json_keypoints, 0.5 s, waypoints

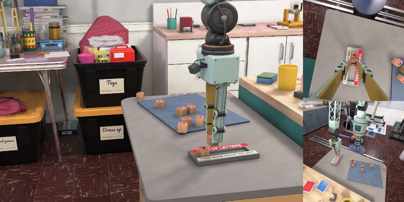R 801 -26 795, 0 1 -100, -11 99 1, 31. Base. Camera 466 -1060 1225, 14 95 -29, 99 -15 -2
{"arm": {"points": [801.4, -27.1, 914.8, 803.7, -51.4, 794.6, 798.1, -1.0, 795.0]}, "base": [0.0, 0.0, 0.000]}

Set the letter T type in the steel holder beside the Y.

{"arm": {"points": [801.1, -25.3, 912.2, 803.9, -48.4, 792.3, 798.8, -2.7, 792.2]}, "base": [0.0, -0.1, 0.000]}
